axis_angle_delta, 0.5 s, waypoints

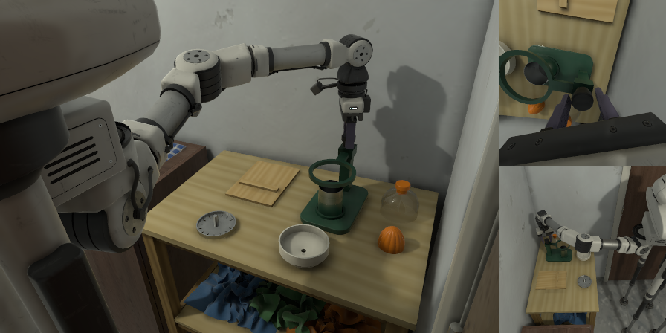R 867 -114 170, 1 -1 -100, 89 46 0, 45. Base. Camera 43 -417 593, 69 53 -50, 58 -81 -7

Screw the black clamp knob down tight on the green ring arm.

position: 0.0 0.0 0.0; rotation: 0.00 0.02 1.00 34.8; gripper: 2.3
base: 0.0 0.0 0.0
